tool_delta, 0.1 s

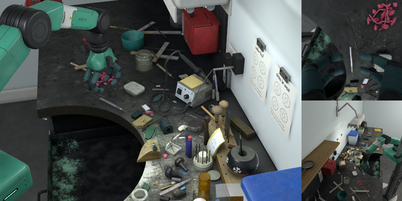R -195 873 1300, 0 100 0, 67 0 74, 36, tips 18 -26 131, 18 26 131, -18 26 131, -18 -26 131. Camera 933, -2 58 81, 100 4 0

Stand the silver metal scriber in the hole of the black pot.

R498499512500500499489t500506500i500495500m500495500r500505500
